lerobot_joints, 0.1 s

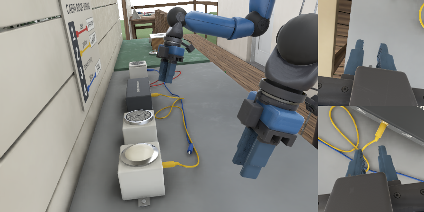R joints -8 4 101 10 -88 -28, 518 -118 99, 27 20 -94, 60 -80 0, 26. L joints 37 -2 108 11 -90 -35, 428 421 98, 34 0 -94, 1 -100 0, 26. Torso joints 803. Base. Camera 590 772 383, -4 -91 -40, -99 8 -8
{"right_j1.pos": -7.8, "right_j2.pos": 4.3, "right_j3.pos": 101.4, "right_j4.pos": 9.5, "right_j5.pos": -88.0, "right_j6.pos": -28.1, "right_grip.pos": 28, "left_j1.pos": 36.9, "left_j2.pos": -1.7, "left_j3.pos": 108.2, "left_j4.pos": 11.5, "left_j5.pos": -90.4, "left_j6.pos": -34.6, "left_grip.pos": 28, "t1.pos": 803.1, "forward.pos": 0.0, "left.pos": 0.0, "turn_left.pos": 0.0}

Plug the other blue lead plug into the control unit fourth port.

{"right_j1.pos": -14.7, "right_j2.pos": 5.7, "right_j3.pos": 98.9, "right_j4.pos": 9.1, "right_j5.pos": -86.7, "right_j6.pos": -27.0, "right_grip.pos": 28, "left_j1.pos": 36.9, "left_j2.pos": -1.7, "left_j3.pos": 108.2, "left_j4.pos": 11.5, "left_j5.pos": -90.4, "left_j6.pos": -34.6, "left_grip.pos": 28, "t1.pos": 803.1, "forward.pos": 0.1, "left.pos": 0.0, "turn_left.pos": 0.0}
